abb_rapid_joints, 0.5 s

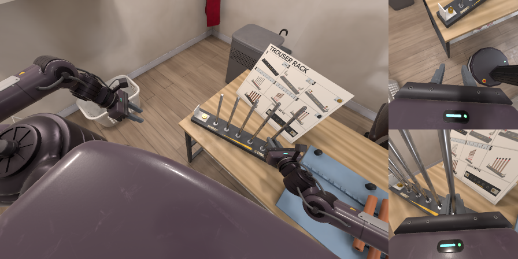R joints 67 55 -123 111 31 -26 69, 518 -106 122, 78 45 -43, 50 -87 0, 11. L joints 100 125 -108 124 -64 12 44, 301 415 190, 35 -36 -87, -71 -71 1, 41. Torso joints 723. Base. Head 31 60. Camera 111 35 697, 43 26 -87, 51 -86 0
T_ROB_R: MoveAbsJ [67.1,54.7,-122.6,110.5,30.7,-26.2,69.0], vmax, fine, tool0;
T_ROB_R: g_MoveTo 10.9;
T_ROB_L: MoveAbsJ [99.8,125.4,-108.1,124.1,-64.1,11.5,44.4], vmax, fine, tool0;
T_ROB_L: g_MoveTo 40.9;
Set_torso [722.9];
Set_base [0.0,0.0,0.0];
Set_head [30.9,60.0];

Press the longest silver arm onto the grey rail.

T_ROB_R: MoveAbsJ [68.5,54.2,-124.2,110.4,31.0,-26.5,69.8], vmax, fine, tool0;
T_ROB_R: g_MoveTo 27.9;
T_ROB_L: MoveAbsJ [99.8,125.4,-108.2,124.0,-64.0,11.5,44.4], vmax, fine, tool0;
Set_base [-0.1,0.0,0.0];
